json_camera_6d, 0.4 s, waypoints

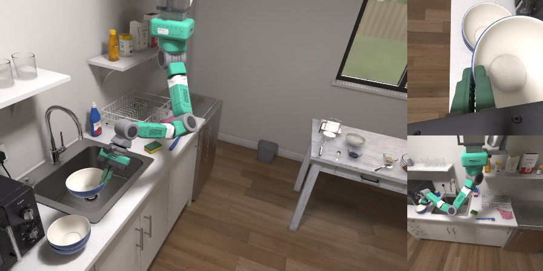R -385 181 1098, -38 92 -6, -92 -38 -4, 4. Base. Camera 1897, 10 -86 -51
{"arm": {"position": [-0.385, 0.181, 1.098], "rotation": [0.063, -0.039, -0.997, -0.922, -0.385, -0.043], "gripper": 0.004}, "base": [0.000, 0.000, 0.000]}

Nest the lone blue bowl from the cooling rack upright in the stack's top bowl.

{"arm": {"position": [-0.419, 0.270, 1.028], "rotation": [0.080, -0.025, -0.996, -0.910, -0.410, -0.063], "gripper": 0.000}, "base": [0.000, 0.000, 0.000]}
